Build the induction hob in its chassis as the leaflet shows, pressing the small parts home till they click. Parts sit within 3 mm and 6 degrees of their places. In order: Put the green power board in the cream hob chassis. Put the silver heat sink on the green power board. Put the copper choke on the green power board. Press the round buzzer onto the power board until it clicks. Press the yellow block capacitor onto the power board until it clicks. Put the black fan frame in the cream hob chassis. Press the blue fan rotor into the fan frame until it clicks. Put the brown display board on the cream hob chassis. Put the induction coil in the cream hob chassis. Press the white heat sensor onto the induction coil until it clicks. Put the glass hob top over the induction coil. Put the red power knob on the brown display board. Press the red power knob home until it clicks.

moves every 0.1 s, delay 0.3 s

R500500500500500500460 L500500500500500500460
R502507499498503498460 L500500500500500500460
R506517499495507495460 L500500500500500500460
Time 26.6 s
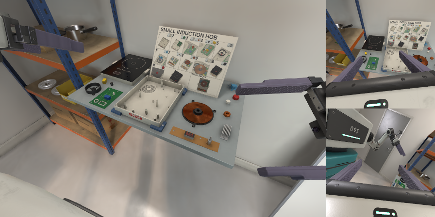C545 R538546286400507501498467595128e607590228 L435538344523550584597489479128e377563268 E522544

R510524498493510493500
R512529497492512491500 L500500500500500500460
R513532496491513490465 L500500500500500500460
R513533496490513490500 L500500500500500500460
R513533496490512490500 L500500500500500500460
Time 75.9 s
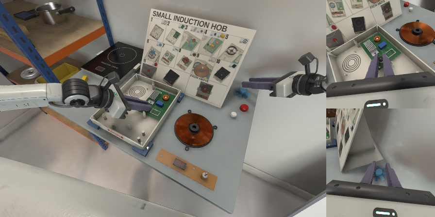C553 R593606368458559569585500552034e623563246 L488615342562568538551501414014e381548284 E515552

hold
L500498500
L500499500
L500501500
L500503500
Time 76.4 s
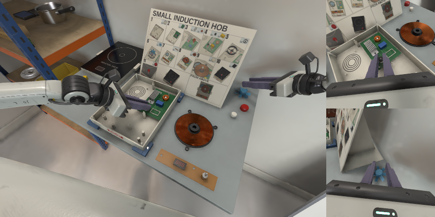C553 R593606368458559569585500552034e623563246 L488614341561570537552500415014e381547284 E515552

hold
L500501500
L500501500
hold
L500501500500500500514
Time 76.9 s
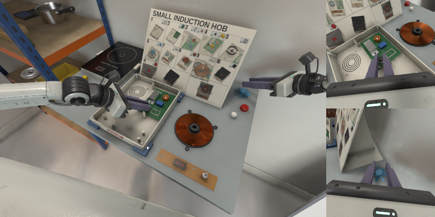C553 R593606368458559569585500552034e623563246 L488615341562569537552500415014e381548284 E515552

hold
L500500500
hold
hold
hold
hold
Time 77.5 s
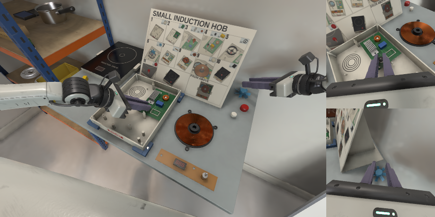C553 R593606368458559569585500552034e623563246 L488615341562569537552500415022e381548283 E515552

hold
L498489501
L493477504500498500500
L480474512500493500500e491484490
L467477521501488500500
L458485526501485499500
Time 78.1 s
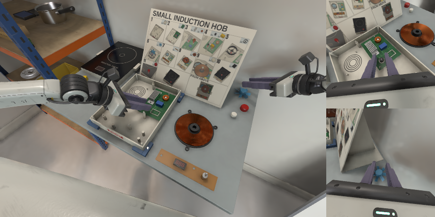C553 R593606368458559569585500552034e623563246 L487612342562569538552500415028e381547283 E515552

L454494528501484499500
L453500529501483500500
L453502529501483500500
L452504528501483499500
L452503529502483499500
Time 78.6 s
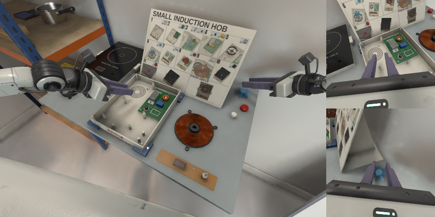C553 R593606368458559569585500552034e623563246 L466603354550568553572500431028e375540274 E515552

L452503529502483500500
L452503528501483500500
L452503527501483500500
L452502527501483500500
L452503527501483499500
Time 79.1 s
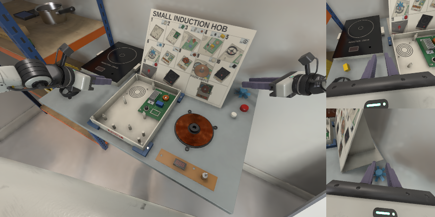C553 R593606368458559569585500552034e623563246 L439605370531566568591500458028e372538269 E515552

L453503526501484499500
L459502523501486500500
L467502518501488501500
L482501510501493500500
L495500503
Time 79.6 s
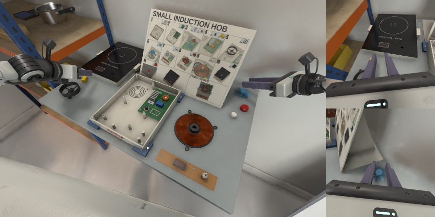C553 R593606368458559569585500552034e623563246 L413607385510565575599499488028e373539270 E515552

hold
hold
R500500500500500500512 L500511500500500501508e502500505
L500522500500501501500
L501524500
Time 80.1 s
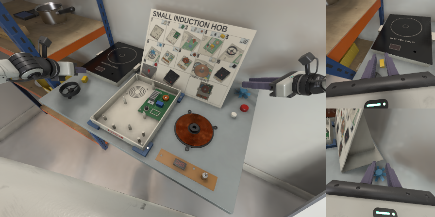C553 R593606368458559569585500552034e623563246 L406607388503564577600499496028e374541272 E515552

L500522499
L500512500
hold
hold
hold
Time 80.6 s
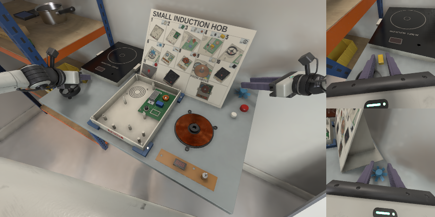C553 R593606368458559569586500552046e623563246 L406618388504564577600500495036e375543274 E515552

hold
hold
L500500500500500500464
hold
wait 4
L502495499500501500500
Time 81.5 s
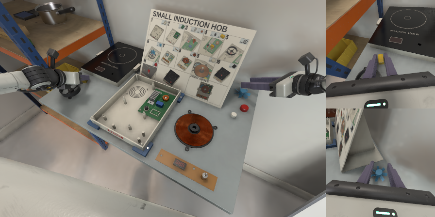C553 R593606368458559569585500552046e623563246 L406618388504564577600500495017e375543275 E515552

L506484497500503500500
L513478494500508500500
L523481489499514500500
L529486486499517500500
L531490485499518500500
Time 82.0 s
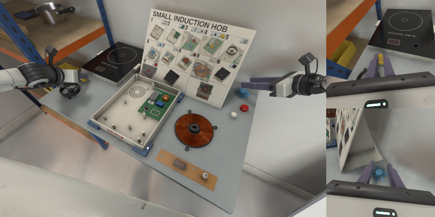C553 R593606368458559569585500552046e623563246 L408613387506564576600500492016e375542273 E515552

L530493485499519500500
L531495485499519499500
L531497484499518500500
L530497484500518500500
L530497483499519500500
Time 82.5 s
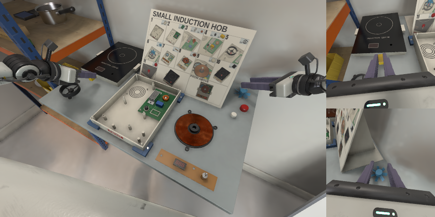C553 R593606368458559569585500552046e623563246 L424607380531566569592500460016e372538269 E515552

L530498483499519500500
L530498483499519500500
L530498483499518500500
L529498483499518500500
L529498482499519500500
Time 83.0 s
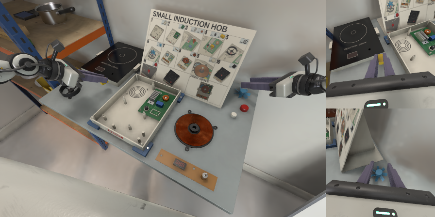C553 R593606368458559569585500552046e623563246 L441605371552566553572499431016e373538270 E515552

L528498482499519500500
L528497483499518500500e507503513
L528497483499518500500e509501516
L528497483499518500500e510503516
L527498482499518500500e511506516
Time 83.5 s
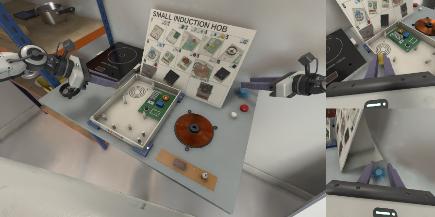C553 R593606368458559569586500552046e623563246 L457604361567567531543498410016e376541276 E515552

L527498482499518500500
L527497482500518500500
L526497482499518500500
L526498482499518500500
L526499483499518500500
